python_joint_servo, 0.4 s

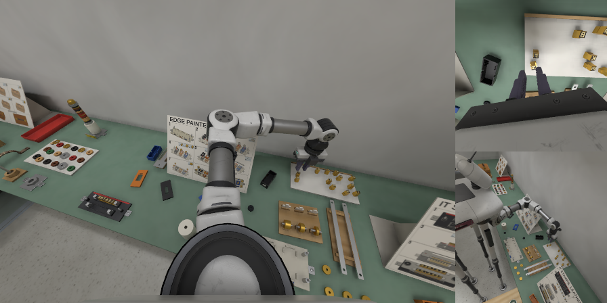R joints -8 93 98 96 88 81 93, 650 -338 103, -1 0 -100, -1 -100 0, 21. Torso joints 667. Base. Head 0 49. Camera 248 0 676, 66 0 -75, 0 -100 0
arm.servo_j([-0.143, 1.617, 1.716, 1.675, 1.530, 1.422, 1.630])
arm.gripper.move(0.021)
torso.move(0.667)
base.move(0.000, 0.000, 0.000)
head.move(0.000, 0.852)

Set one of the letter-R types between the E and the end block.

arm.servo_j([-0.125, 1.586, 1.748, 1.646, 1.567, 1.387, 1.703])
head.move(-0.001, 0.851)
